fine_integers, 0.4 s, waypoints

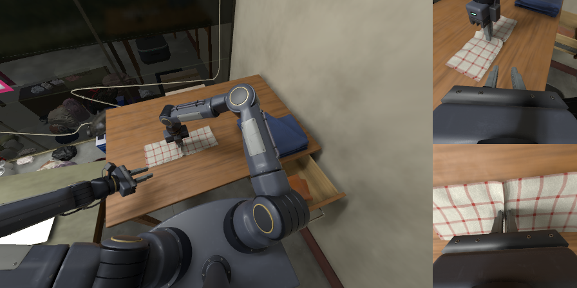R 526 29 794, 0 0 -100, 6 -100 0, 7. L 374 182 872, 36 -75 -56, -90 -43 0, 28. Base. Head -17 57. Camera 39 -19 1505, 51 -16 -84, -30 -96 0
52602,2885,79421,31352,1018,-17,724,37425,18154,87184,20336,-12841,10791,2798,0,0,0,-3004,10005

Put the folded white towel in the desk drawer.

52523,2861,79232,31368,1028,-30,2379,37466,18141,87159,20336,-12840,10790,2798,-15,-14,1,-3002,10005
